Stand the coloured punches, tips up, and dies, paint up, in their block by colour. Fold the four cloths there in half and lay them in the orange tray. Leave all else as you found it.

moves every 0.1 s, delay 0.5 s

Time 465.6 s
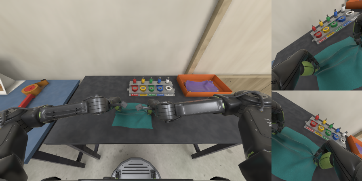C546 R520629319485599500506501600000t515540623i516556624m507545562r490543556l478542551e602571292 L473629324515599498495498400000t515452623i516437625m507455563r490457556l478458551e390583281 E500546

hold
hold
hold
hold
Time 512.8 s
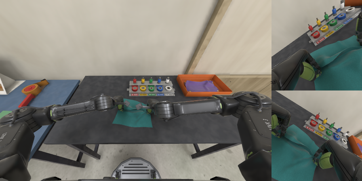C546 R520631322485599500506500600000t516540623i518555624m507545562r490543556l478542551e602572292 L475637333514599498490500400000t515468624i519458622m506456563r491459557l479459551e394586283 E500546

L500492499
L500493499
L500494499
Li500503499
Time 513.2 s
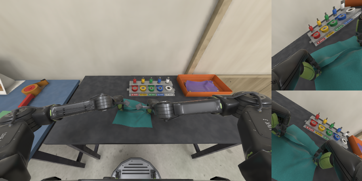C546 R520631322485599500506501600000t516540623i518555624m507545562r490543556l478542551e602572292 L475635333515599499490500400000t515467624i518457623m506455563r490457556l478458551e394585283 E500546

hold
Lt501494499i500499500m500500499r500499499
Lt501498499i500497501m500500501r500500501l500500501
L500498499i500497501m500501502
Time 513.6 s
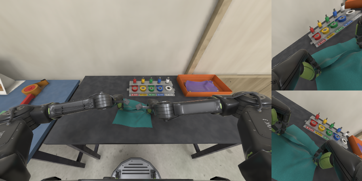C546 R520632322485599500506501600000t516540623i518555624m507545562r490543556l478542551e602572292 L475633333515599499490500400000t515467624i518457623m506455563r490457556l478458551e393583284 E500546

L501496501t501501499i499492502m500501505r500500503
R500499500 L501493503t500505500i497482503m500500506r500502506l501502505
L501491506t500508501i498481502m500500506r500502508l501502507
R500499501 L501490509t500508501i498479501m500500506l500501504
L502492511502500500500t500504501i499487499m500501505r500502503l500500502
R499499501 L502495512504499499500i499493499r500500502l500500502
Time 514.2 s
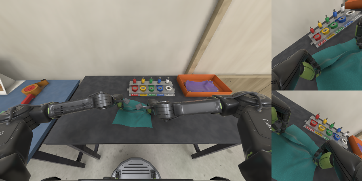C546 R520632322485599500506501600000t516540623i518555624m507545562r490543556l478542551e602572292 L475632333515599498490500400000t515467624i518455624m506456564r490457557l478458551e394583284 E500546

L502497513505499499500r500500501
R500499500 L501499513505499500500
R500499501 L501500513505499500500
L502500514505499499500l501501501
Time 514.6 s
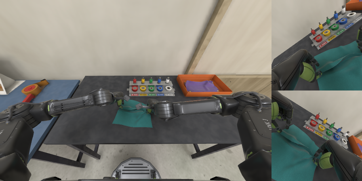C546 R520632323485599500506501600000t516540623i518555624m507545562r490543556l478542551e601572292 L475628336515599499490500400014t515475624i516435626m506456572r490459565l478460557e395581286 E500546

R500499501 L502499514506499499500
R500500501 L502500513506499499500
L501502512505499500500
R500499500 L501504511504499500500
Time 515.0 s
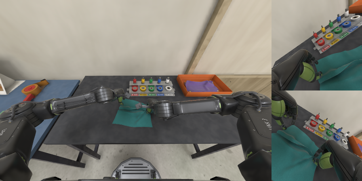C546 R520632323485599500506501600000t516540623i518555624m507545562r490543556l478542551e601572292 L476628342515599506491507401016t515475625i515432625m506457574r490460566l478460559e396582287 E500546

R500499501 L501507509
L501510506e502502501
R500499500 L500509504
R500499500 L500506502
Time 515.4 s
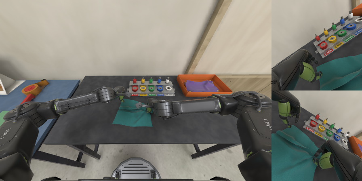C546 R520632324485599500506501600000t516540623i518555624m507545562r490543556l478542551e601572292 L477628349516598514493515401016t515475625i515432625m506457574r490460566l479461560e398584287 E500546

L500503500
hold
hold
hold
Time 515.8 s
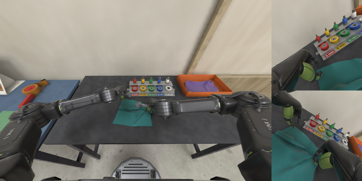C546 R520632324485599500506501600000t516540623i518555624m507545562r490543556l478542551e601572292 L477632353516597516493517402016t515475625i515432625m506457574r490460566l479461560e399586288 E500546

hold
L500502499
L500505499
L500506499
L500504499
hold
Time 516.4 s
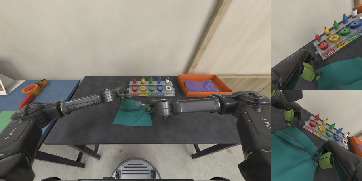C546 R520632325485599500506501600000t516540623i518555624m507545562r490543556l478542551e601572292 L477634354516597516493518402016t515475625i515432625m506457574r490460566l479461560e399586288 E500546

hold
L500501501
L500501503t500501499
L500501504
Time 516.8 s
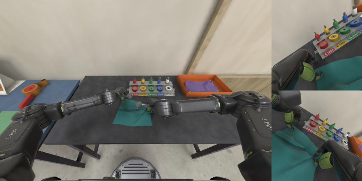C546 R520632325485599500506500600000t516540623i518555624m507545562r490543556l478542551e601572293 L477636354516597516493518402016t515475625i515432625m506457574r490460566l479461560e400587287 E500546

L500502504
L500501504t500497500
L500501504
L500501504t500494500
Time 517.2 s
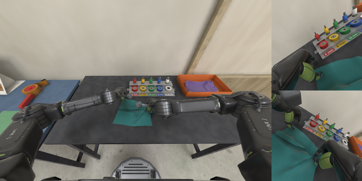C546 R520632325485599500506500600000t516540623i518555624m507545562r490543556l478542551e601572293 L477635354516597516493517402018t515477625i515432625m506457574r490460566l479461560e400587288 E500546

L500502504501500500500t500493499
L500502505t500492499
L500502505
Lt500493499
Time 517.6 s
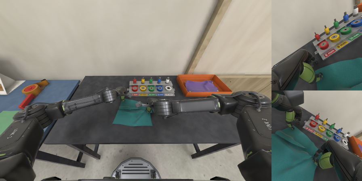C546 R520632325485599500506500600000t516540623i518555624m507545562r490543556l478542551e601572293 L477635356516597516493517402021t515480625i515432625m506457574r490460566l479461560e401587289 E500546

Lt500493499
hold
hold
hold
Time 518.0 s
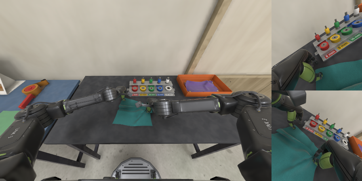C546 R520632325485599500506500600000t516540623i518555624m507545562r490543556l478542551e601572293 L477636358516597516493517402018t515477624i515432625m506457574r490460566l479461560e401587289 E500546

L499497498t499498500
L499494497t499499500
L500489497t500502500
L500487497t500504501
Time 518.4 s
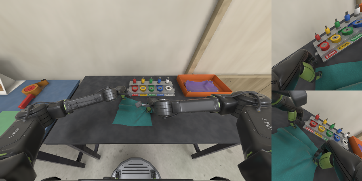C546 R520632325485599500506501600000t516540623i518555624m507545562r490543556l478542551e601572293 L477636358516597516493518402014t516473624i515432625m506457574r490460566l479461560e402587289 E500546

L500490498
hold
Lt500501500
hold
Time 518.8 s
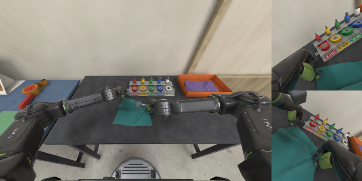C546 R520632325485599500506501600000t516540623i518555624m507545562r490543556l478542551e601572292 L477634357516597517493518402012t515471624i515432625m506457574r490460566l479461560e401586288 E500546

L500499498
L500496495
L499494491
L498491487e494495498
L498491484e493495497
L498492483498501500500e493495497
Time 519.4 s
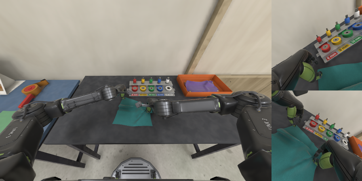C546 R520632325485599500506501600000t516540623i518555624m507545562r490543556l478542551e601572292 L477632357516597517493518402016t515475625i515432625m506457574r490460566l479461560e400586289 E500546

L498495483496501500500e495495498
L498497484494501501500
R501499499 L499498485493501501500
L499499485493501501500
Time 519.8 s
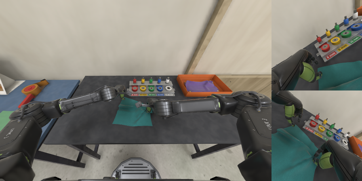C546 R520632325485599500506501600000t516540623i518555624m507545562r490543556l478542551e601572292 L477629353516597517493518402016t515475624i515432625m506457574r490460566l479461560e398584287 E500546

L498500484493501501500
L498499484493501501500
L498499485494501501500
L499501487494501500500
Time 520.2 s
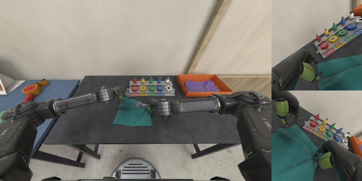C546 R520632325485599500506501600000t516540623i518555624m507545562r490543556l478542551e601572292 L476627346516598510492512401016t515475624i515432625m506457574r490460566l479461560e396582287 E500546

L499504488495501500500
L500507492
L500507495
L500504498
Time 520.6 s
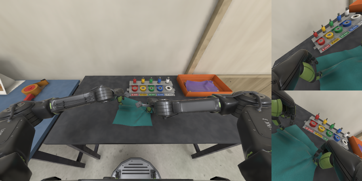C546 R520632325485599500506501600000t516540623i518555624m507545562r490543556l478542551e601572292 L475628338515599499491500400016t515475624i515432625m506457574r490460566l479461560e395581286 E500546

L500501499
hold
hold
L501503499
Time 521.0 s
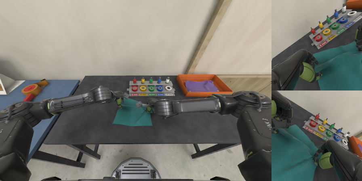C546 R520632325485599500506501600000t516540623i518555624m507545562r490543556l478542551e601572292 L475630335515599494490496401016t515475624i515432625m506457574r490460566l479461560e394582285 E500546

L501507499
L501509499
L501508499
L501506499
L501504499
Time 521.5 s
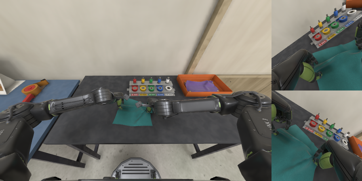C546 R520632325485599500506501600000t516540623i518555624m507545562r490543556l478542551e601572292 L475631335515599494490496401016t515475624i515432625m506457574r490460566l479461560e394582285 E500546

L500503499
L500502499
hold
hold
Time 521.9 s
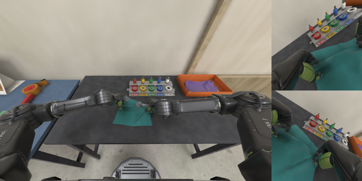C546 R520632325485599500506501600000t516540623i518555624m507545562r490543556l478542551e601572292 L475635335514599494490496401016t515475624i515432625m506457574r490460566l479461560e395584285 E500546

hold
Lt501494500i500504500
hold
L500500499t500495500i500504500
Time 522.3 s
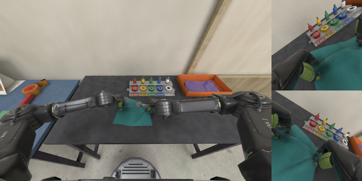C546 R520632325485599500506501600000t516540623i518555624m507545562r490543556l478542551e601572292 L475636335515599495490496401016t515475624i515432625m506457574r490460566l479461560e395585285 E500546

L500501499t500495500i500506500
Lt499496500
Lt500496500i501506500
Lt500495500i500504499
Lt500495500i500503499
Lt500495500
